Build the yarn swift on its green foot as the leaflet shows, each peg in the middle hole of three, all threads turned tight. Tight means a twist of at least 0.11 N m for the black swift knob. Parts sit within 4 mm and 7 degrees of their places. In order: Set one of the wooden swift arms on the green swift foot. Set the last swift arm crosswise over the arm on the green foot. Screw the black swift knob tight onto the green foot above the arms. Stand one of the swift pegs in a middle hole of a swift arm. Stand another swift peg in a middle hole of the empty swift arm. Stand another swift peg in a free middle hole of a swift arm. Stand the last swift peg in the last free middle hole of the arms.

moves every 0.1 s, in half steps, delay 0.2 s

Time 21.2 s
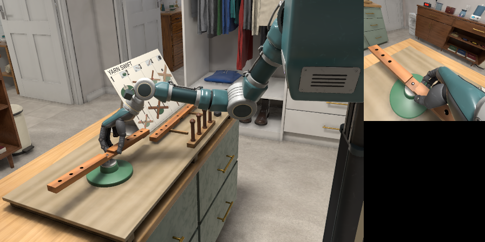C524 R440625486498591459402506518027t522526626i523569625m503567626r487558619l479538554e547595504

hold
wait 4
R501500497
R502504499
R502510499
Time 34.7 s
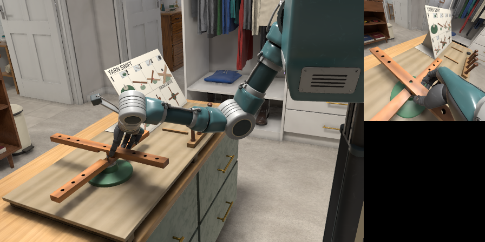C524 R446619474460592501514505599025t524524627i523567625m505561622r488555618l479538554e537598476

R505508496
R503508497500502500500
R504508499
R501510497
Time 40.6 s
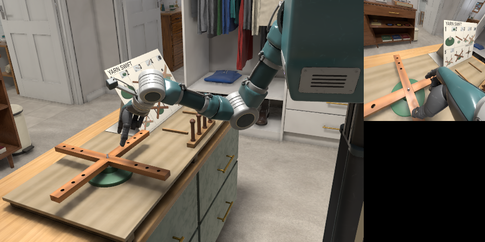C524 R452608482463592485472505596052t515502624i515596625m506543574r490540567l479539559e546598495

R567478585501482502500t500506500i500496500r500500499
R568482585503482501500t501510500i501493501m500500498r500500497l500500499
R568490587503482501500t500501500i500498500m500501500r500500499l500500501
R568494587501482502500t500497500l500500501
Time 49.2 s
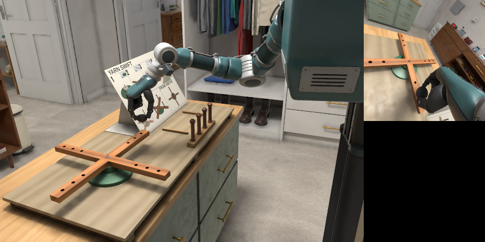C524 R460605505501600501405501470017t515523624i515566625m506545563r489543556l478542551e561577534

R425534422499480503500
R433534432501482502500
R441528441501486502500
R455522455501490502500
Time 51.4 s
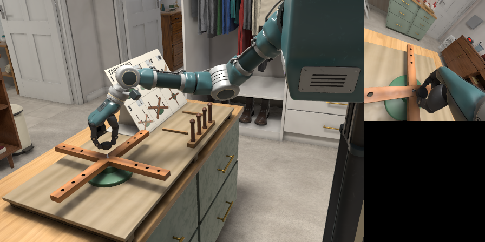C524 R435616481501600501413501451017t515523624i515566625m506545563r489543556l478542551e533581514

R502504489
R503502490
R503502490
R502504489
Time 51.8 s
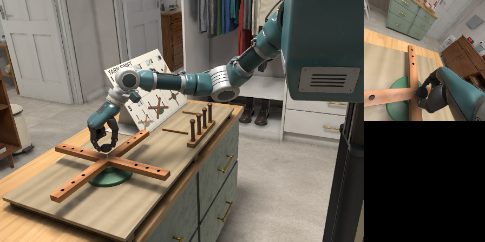C524 R435617478501600501413501451017t515523624i515566625m506545563r489543556l478542551e533582513

R503508490
R502510495
R501510497
R501510497
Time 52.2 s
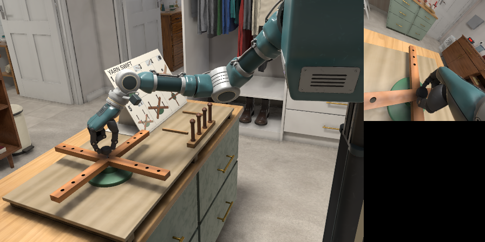C524 R436618477500600501413501451017t515523624i515566625m506545563r489543556l478542551e533582512

R501510497
R501498497
hold
hold
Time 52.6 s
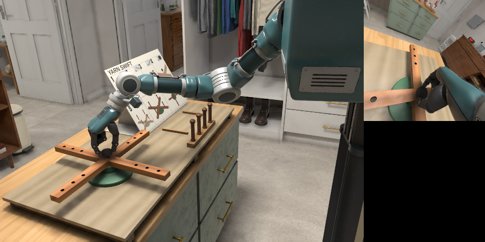C524 R436620477501600501413501451017t515523625i515566625m506545563r489543556l478542551e533583512

Rt500514496
hold
hold
hold
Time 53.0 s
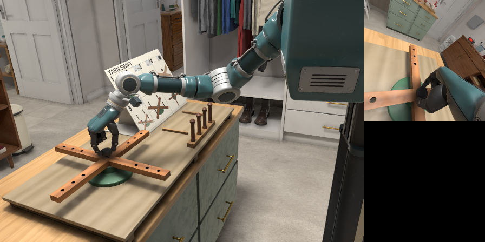C524 R435619477500600501413501451017t514523624i515566625m506545563r489543556l478542551e533583512

R504506499
R504510499
R504512499
R501510497
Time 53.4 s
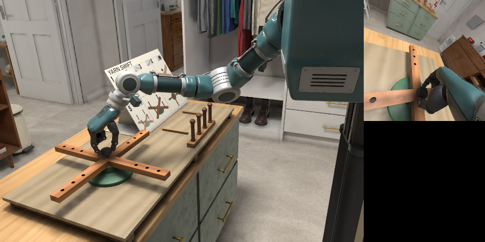C524 R436620477500600501413501451017t514523624i515566625m506545563r489543556l478542551e534583512

hold
R501500497
hold
hold
hold
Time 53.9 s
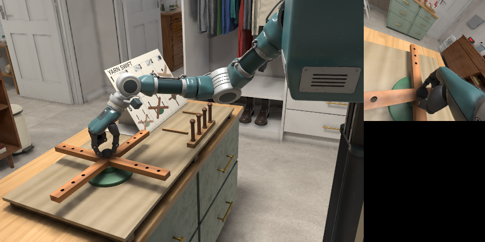C524 R436621477500600501413501451017t514523624i515566625m506545563r489543556l478542551e534583512

hold
R500500500
hold
R500500500500524500500
R499500498500562500500
R497500499500590500500
R497498499503598501500
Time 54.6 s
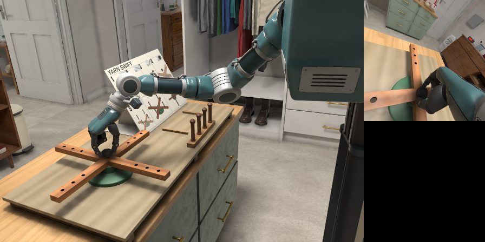C524 R436621477501600501408501460017t514523624i515566625m506545563r489543556l478542551e535585510

R498498501503576501500
R500498500503540501500
Rt503513497
hold
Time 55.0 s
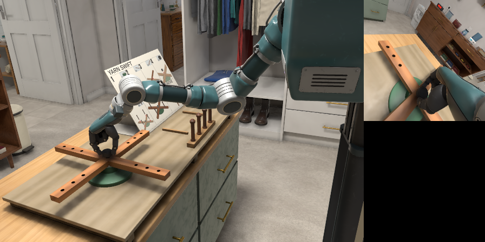C524 R435621477501600501401501513017t513523624i515566625m506545563r489543556l478542551e535590502

hold
R501502497t501510498i501492498
R500506496t500503500i501498500
R501506485t499500500i500501500
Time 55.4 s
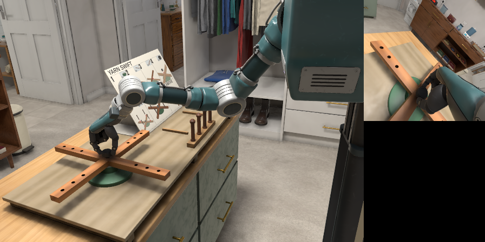C524 R435621477501600501402501518018t515523624i515566625m506545563r489543556l478542551e535590501

R504506473t500499500i500502500
R520502469t500498500i500502500
R534498478t500497500i500503500
R522498500i500506500m500499505r500498504l501498504
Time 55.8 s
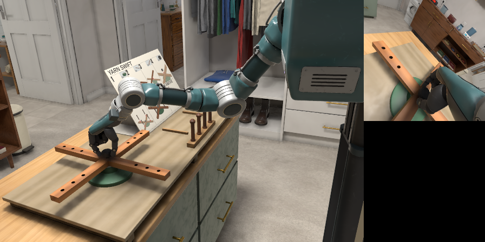C524 R435622475501600501402501518019t514522624i515567625m506545563r489543556l478542551e535591499

R501500519i500504500
R494500534
R501500542t501500500r500500501l500500501
R517500538i499498499
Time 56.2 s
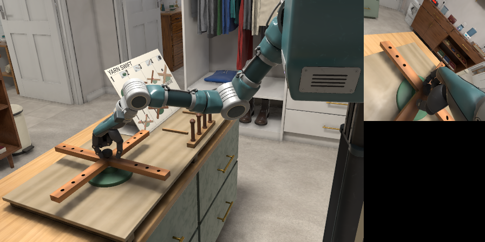C524 R438622474501600501402501518025t514519624i516575625m506544567r490541559l478540554e538592501

R522498528i499496499
R483498522i499495499
R441498514i500495499
R449498496i500498500m500500502r500500502l501500501
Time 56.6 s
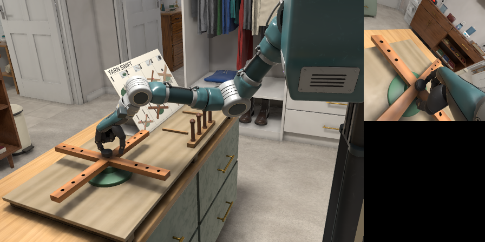C524 R441622482501600501402501518026t515519624i515576625m506544568r490541560l478540554e540591504

R489500476i500501501m500500504r500499503l501499502
R507498463m500500504l501499503
R500498455r500500502l500500502
R484498459t505503501
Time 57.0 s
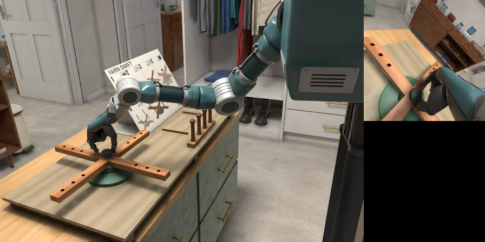C524 R433622481501600501402501518026t511518624i515574625m506543570r490541562l479539556e535590501

R481500467t506506501r500500501
R518498474t505508500
R562498482t502508500
R554498501t499502500m500500501r500500501l501500501
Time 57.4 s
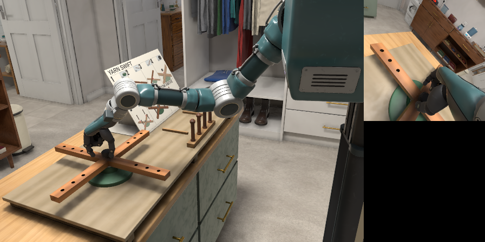C524 R431622474501600501402501518029t515515625i515575626m506543572r490541564l478540557e532589497

R514498520t498499500m500500502r500500502
R494500534t498497500i500499500
R501500542
R518498536i500497499e518496530
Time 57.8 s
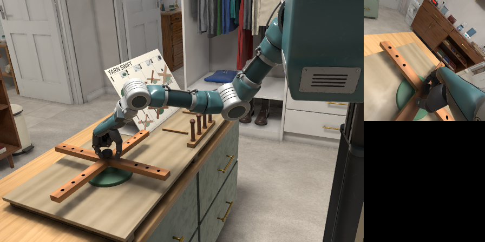C524 R438622474501600501402501518024t516521625i515576626m506543573r490541565l479540558e538592500

R521498526l500499501
R482500520i500495499
R441500514i500495500
R449498496i500499500
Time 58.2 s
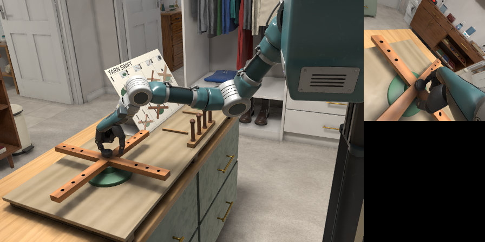C524 R441622482501600501402501518025t515519625i515576625m506543574r490540566l479539559e540591504

R489498476i500501500
R507498463
R500498457t504503499
R484498459t505504499
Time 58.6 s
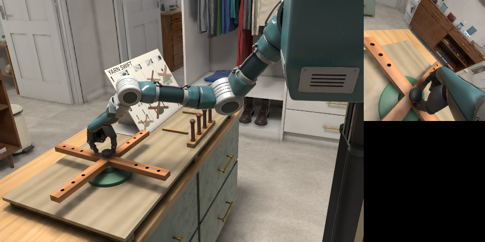C524 R433622481501600501402501518026t511517625i515574625m506543574r490540566l479539559e535590501

R481498467t506507499
R518498474
R562498482t502507499
R554498501t499501500
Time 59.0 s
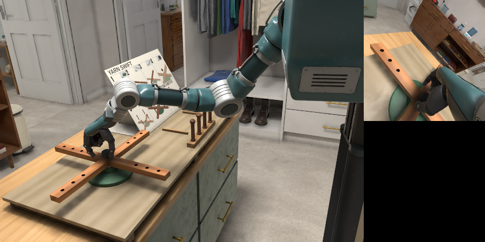C524 R431622474501600501402501518028t516516624i515574625m506543574r490540566l479539559e532589497

R514498520t498499501
R493500533t498498501
R501500540
R519498538
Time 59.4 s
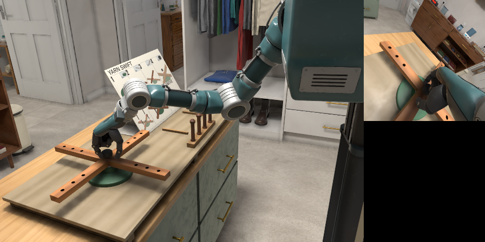C524 R438622474501600501402500518024t516520624i516576625m506543574r490540566l479539559e538592500

R522498528i499496500
R483500522
R440500512i500495500
R448500494i500499500m500500501
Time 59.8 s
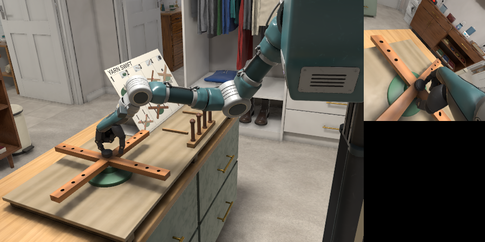C524 R441622482501600501402501518025t515520625i515575625m506543574r490540566l479539559e540591504

R489500478i500501500
R511498479e503502501
Rt504502500
Rt504502500
